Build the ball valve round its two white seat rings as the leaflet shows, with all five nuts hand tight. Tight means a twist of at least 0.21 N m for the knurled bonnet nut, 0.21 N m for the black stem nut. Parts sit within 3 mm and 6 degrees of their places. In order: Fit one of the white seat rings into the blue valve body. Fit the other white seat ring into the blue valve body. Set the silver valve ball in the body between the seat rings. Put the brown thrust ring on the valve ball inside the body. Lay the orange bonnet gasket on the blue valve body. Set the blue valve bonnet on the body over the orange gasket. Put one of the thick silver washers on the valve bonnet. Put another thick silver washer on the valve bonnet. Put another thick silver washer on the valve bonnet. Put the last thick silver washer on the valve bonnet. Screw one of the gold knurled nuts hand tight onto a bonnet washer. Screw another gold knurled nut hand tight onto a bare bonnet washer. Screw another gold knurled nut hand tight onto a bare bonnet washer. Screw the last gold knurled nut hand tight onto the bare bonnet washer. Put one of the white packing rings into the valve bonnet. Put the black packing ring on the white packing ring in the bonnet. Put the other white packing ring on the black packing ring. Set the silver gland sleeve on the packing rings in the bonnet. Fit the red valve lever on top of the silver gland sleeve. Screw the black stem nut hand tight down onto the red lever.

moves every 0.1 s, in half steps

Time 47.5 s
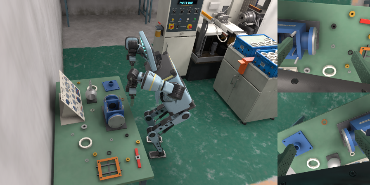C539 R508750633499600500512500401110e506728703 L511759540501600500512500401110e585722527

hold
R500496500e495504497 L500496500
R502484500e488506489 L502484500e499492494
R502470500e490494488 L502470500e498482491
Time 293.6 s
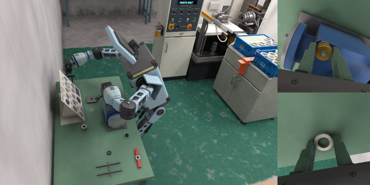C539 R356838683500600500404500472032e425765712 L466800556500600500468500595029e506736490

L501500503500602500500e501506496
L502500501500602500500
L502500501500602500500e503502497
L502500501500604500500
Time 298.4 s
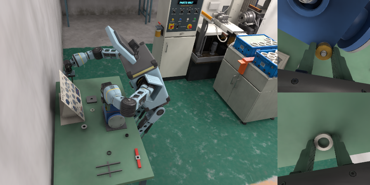C539 R356838683500600500404500472032e425765712 L466800556500600500549500413029e507731491

L500500500499604502500e500504500
L499500502499602502500
L499500502500602500500
L499500502500602500500e497500501
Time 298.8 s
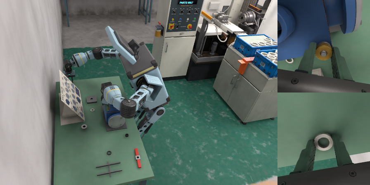C539 R356838683500600500404500472032e425765712 L466800556500600500483500401029e507733491

L499500502499602502500
L499502502499602502500
L499500502499602502500
L499500502499602502500e499500502
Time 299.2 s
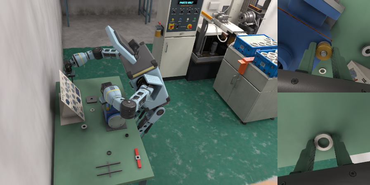C539 R356838683500600500404500472032e425765712 L466800556500600500413500450029e507734490

L499500502499602502500
L499500502499602502500
L499500502499602502500
L499500502499602502500e498502499
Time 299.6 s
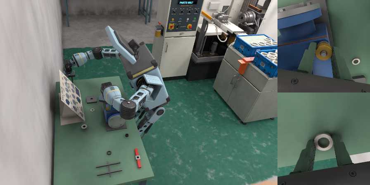C539 R356838683500600500404500472032e425765712 L466800556500600500401500516029e506735490

L499500502499602502500
L499502502500602500500
L501500503500602500500e497504501
L501500503500602500500
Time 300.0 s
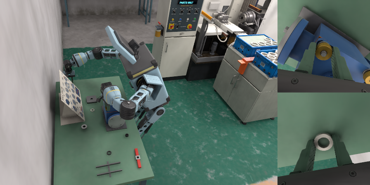C539 R356838683500600500404500472032e425765712 L466800556500600500449500586029e506736490

L501502503500602500500e501500498
L501502503500602500500
L502502501500604500500
L502502501500604500500e501506498
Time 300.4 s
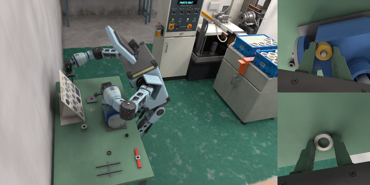C539 R356838683500600500404500472032e425765712 L466800556500600500525500597029e506737490

L502502501500602500500
L500502500500590500510
L500500500500536500509
L500500500500474500500e503492499
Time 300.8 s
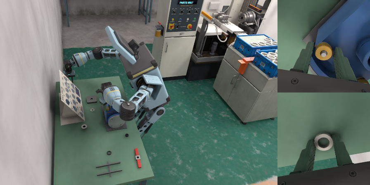C539 R356838684500600500404500472032e425765712 L466800556500600500563500577038e506738490

L500500500500430500500
L500500500500406500500
L500502500500400500500e500498500
L500500500500400500500
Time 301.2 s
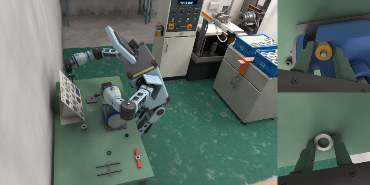C539 R356838683500600500404500472032e425765712 L466800556500600500499500600038e506737490

L500500500500398500500e499492502
L500500500500398500500
L500500500500400500500
L500500500502400501500e502494501
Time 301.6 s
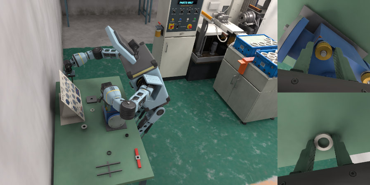C539 R356838684500600500404500472032e425765712 L466800556500600500429500571038e506736490

L500500500502398501500
L500498500501398498500
L500500500501400498500e497494501
L500500500500400500500
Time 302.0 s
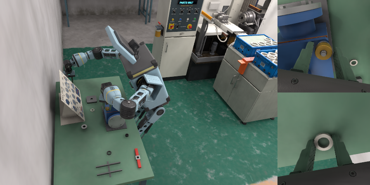C539 R356838684500600500404500472032e425765712 L466800556500600500400500501038e506735490

L500500500500398500500
L500500500501398498500e497496501
L500500500501400498500
L500500500500400500500e501488504
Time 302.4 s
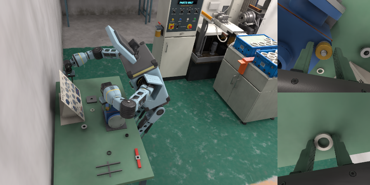C539 R356838683500600500404500472032e425765711 L466800556500600500428500431038e506734491

L500502500500398500500
L500500500500398500500
L500498500500400500500e503494499
L500500500502400501500
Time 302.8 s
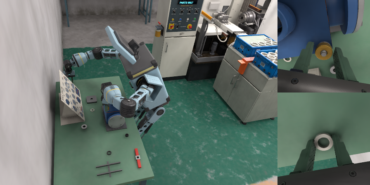C539 R356838684500600500404500472032e425765712 L466800556500600500497500400038e506732491

L502500501503398499500e501494503
L500500500501398498500
L499500502500400500500
L500500500500400500500e499492504
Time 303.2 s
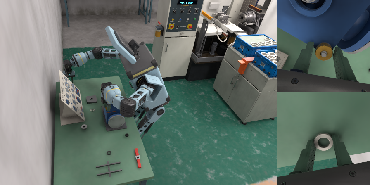C539 R356838684500600500404500472032e425765712 L466800556500600500568500426038e506731491

L500500500500398500500
L500500500500406500500
L500500500502442501500
L500500500502480501500
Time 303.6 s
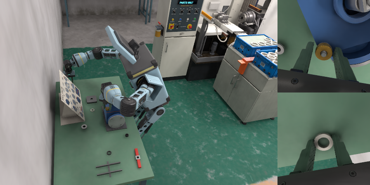C539 R356838684500600500404500472032e425765712 L466800556500600500596500473038e507731491

hold
hold
L500500500500524500462e499494504
L500500500500550500500
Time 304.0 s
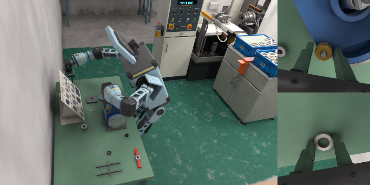C539 R356838684500600500404500472032e425765712 L466800556500600500592500461038e507730491

L500500500500570500500
L500500500500586500500
L498500499497592501500e498500499
L500500500497592501500
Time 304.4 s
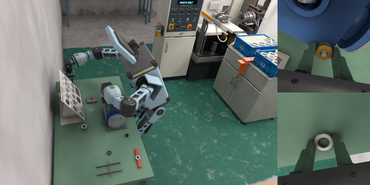C539 R356838683500600500404500472032e425765712 L466800556500600500550500413029e507731491

L500500500500594500500
L499500502500594500500
L499500502500592500500e497502501
L499500502500594500500
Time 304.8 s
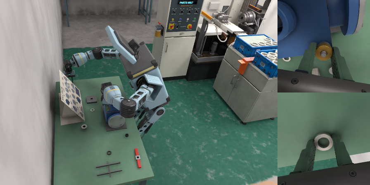C539 R356838683500600500404500472032e425765712 L466800556500600500481500402028e506733491

L499500502500594500500
L499500502500594500500e501502498
L499500502499594502500
L499500502499592502500
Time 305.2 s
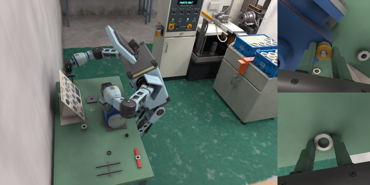C539 R356838683500600500404500472032e425765712 L466800556500600500421500439028e506734491

L499500502499592502500e500502500
L499500502499592502500
L499500502499578502500
L499500502499562502500
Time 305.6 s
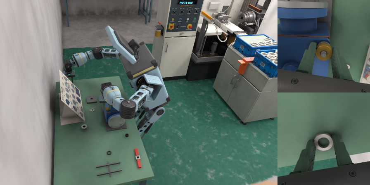C539 R356838683500600500404500472032e425765712 L466800556501600500400501497028e506735491

L499500502499556502500
L499500502499554502500e501498496
L499500502501554503500
L499500502501554503500
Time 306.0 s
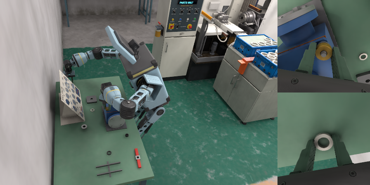C539 R356838683500600500404500472032e425765712 L466800556501600500406501533028e506735490

L499500502499554502500
L499500502499554502500
L499500502502554501500e503498499
L499498502502554501500
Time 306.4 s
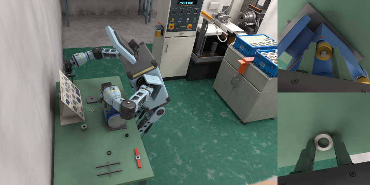C539 R356838683500600500404500472032e425765712 L466800556500600500431501572028e506736490

L499498502502554501500
L499498502502554501500
L499498502499556502500
L499498502499554502500e500498500
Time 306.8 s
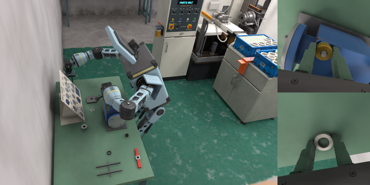C539 R356838683500600500404500472032e425765712 L466800556500600500466500594028e506737490

L499498502502540501500
L500500500500496500500
hold
hold
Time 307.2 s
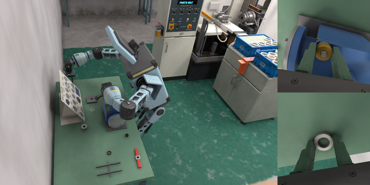C539 R356838684500600500404500472032e425765712 L466800556500600499470501595028e506736490

hold
hold
L500500500500512500500
L500500500500528500500
L500500500500538500500
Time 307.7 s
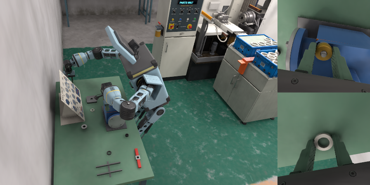C539 R356838684500600500404500472032e425765712 L466800556500600500481500598029e506737490

L500500500500540500500
L502500501500540500500
L502500501500536500500
L500500500500524500500
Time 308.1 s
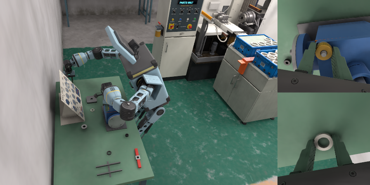C539 R356838684500600500404500472032e425765712 L466800556500600500508500600029e506738490

hold
hold
L500500500500516500500
L500500500500528500500e499494502
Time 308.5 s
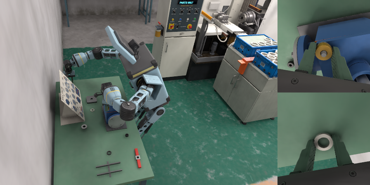C539 R356838684500600500404500472032e425765712 L466800556500600500517500599029e506738490

L500500500500522500500
hold
hold
R500478500 L500500500500502500510
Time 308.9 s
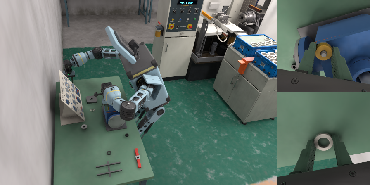C539 R356838684500600500404500472032e425765712 L466800556500600500522500597028e506737490

R506458502 L500496500
R529454507 L500474500
R552464515 L500452500500494500500
R555478518 L500454500500464500500
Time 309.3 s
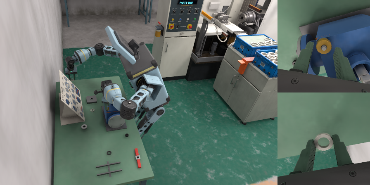C539 R363829686499600500404499472032e429760722 L466793556500600500517500598038e507735490

R544490512 L499470496500434500500
R525500506 L496480486500418500500e513480500
L494484479501412498500
L495490475501410498500
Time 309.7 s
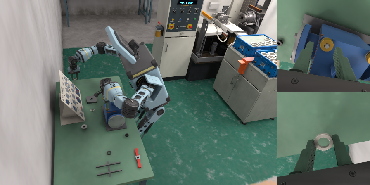C539 R368829687500600500404500472032e432759728 L465789552500600500456500590038e510731490

L496498472500410500500
L495502471500410500500e521500492
L495502471500410500500e521496494
L495502471500410500500e518500495
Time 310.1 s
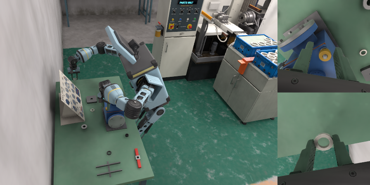C539 R368829687500600500404500472032e432759728 L464789546500600500409500541038e514731488

L495502471500410500500e519504493
L495502471500410500500e519502493
L495504471500410500500e519502493
L495502471500410500500e516500497
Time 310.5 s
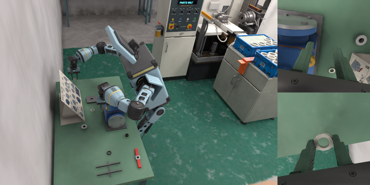C539 R368829687500600500404500472032e432759728 L463790539500600500404500473038e519732487

R500500500 L494502473500410500500e516502495
L494500473500410500500e514502496
L496502472500410500500e516504495
L495502471500410500500e514504496
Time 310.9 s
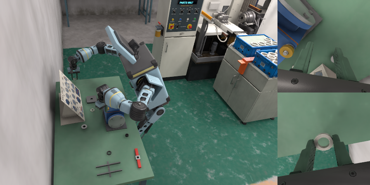C539 R368828687500600500404500472032e432759728 L461790533500600500443500418038e522733486

L494502473500414500500e514502496
L495502475500426500500e511502497
L497502482500442500500e507504498
L499500491500466500500e504498499
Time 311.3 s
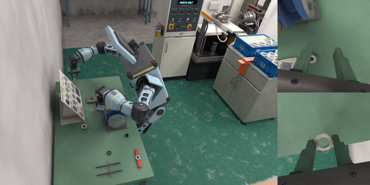C539 R368828687500600500404500472032e432759728 L461791529500600499491500400038e524733485

Le503500499
hold
hold
B499501500
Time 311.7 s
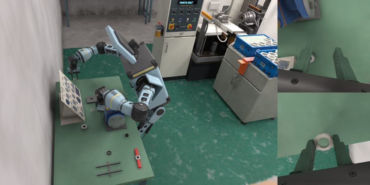C539 R368829687500600500404500472032e432759728 L460790528500600500493500400038e525733485

B492505500
L501500498 B479512500
B466519500
B458524500
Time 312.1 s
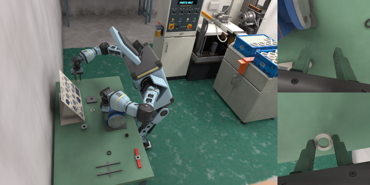C539 R380829684500600500404500472032e441759726 L472791526500600499493499400038e534733483

B456525500
B461522500
B471517499
B485509499
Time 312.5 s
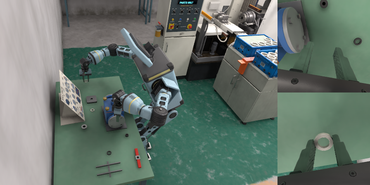C539 R397828680499600500404499472032e460759721 L490790522500600500493500400038e553734478

hold
hold
hold
hold
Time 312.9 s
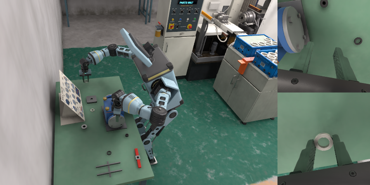C539 R397829681500600500404500472032e461759721 L489791522500600499493499400038e554734478

hold
hold
hold
hold
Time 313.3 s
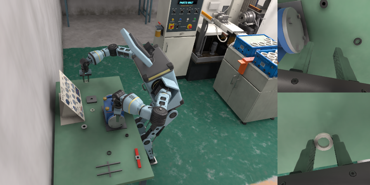C539 R397829680500600500404500472032e461759721 L489791522500600499493499400038e554733478

hold
R503496499 L501500498500500500513
R508478488 L496498486
R517456474 L489502469500498500500
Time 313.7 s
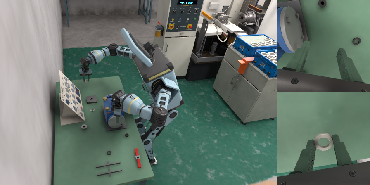C539 R399825679500600500404500473032e461758722 L489790519500600499493499400051e554734478

R536450453 L484530451500496500500
R551454432 L482562438500496500500
R556458421 L479576433500496500500
R557458419 L478578432499494502500
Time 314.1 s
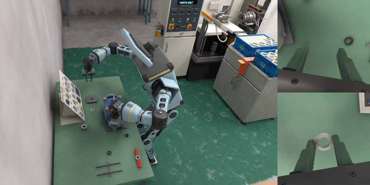C539 R410815664499600501404499472032e461754722 L485804506501600500496500400051e556739477

R559458420 L478576432499494502500e499520497
R559458420 L479576433e492518499
R558460422e482480469 L479576433499496502500e486520504
R558460422499500497500e482478463 L479576433499496502500e480522502
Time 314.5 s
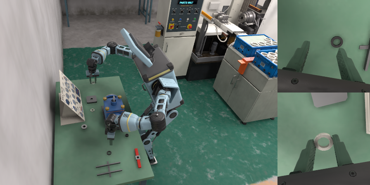C539 R423806647499600501404499472032e458751716 L480821491500600500500500400051e554744477

R557458419e482478459 L480566439499496502500
R559460420 L484556451
R558460422 L489532474
R558458422
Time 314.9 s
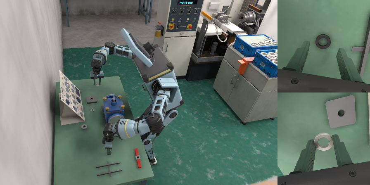C539 R436797629500600500404500472032e454746706 L477831483500600500501500400051e550748477

R558460422 L498498499
R558458422 L500498500500498500500
R558458422
R558460422e494468427
